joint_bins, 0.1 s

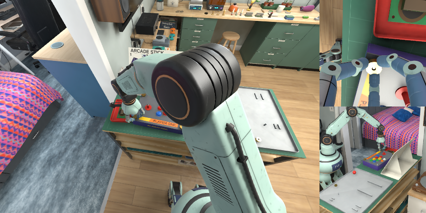R joints -47 37 92 -7 47 72, 358 401 74, 0 0 -100, 94 -34 0, 18, tips 0 -16 145, 17 6 145, -13 11 145. Torso joints 284. Base. Camera 42 219 673, 56 7 -83, 13 -99 0

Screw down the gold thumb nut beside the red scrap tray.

128 128 128 128 128 134 25 128 128 128 127 129 128 127 127 128 128 128 128 128
